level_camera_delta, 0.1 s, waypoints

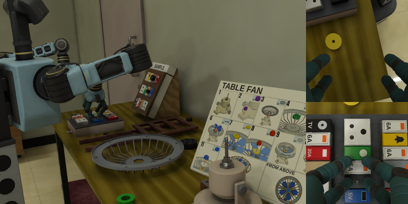R -287 405 1559, -16 91 37, 91 -1 41, 13, tips 19 -14 131, 19 14 131, -19 15 130, -19 -14 130. L -452 329 1754, 4 97 -26, -99 0 -16, 78, tips 19 47 131, 19 -47 131, -19 -47 131, -19 47 131. Base. Camera 481, -1 23 97, 100 6 0

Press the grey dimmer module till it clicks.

R498480508500500501500t500500500i500501500m500500501r500500502 L502501501500500500499t500500500i500500500m500500500r500499500 B500500499
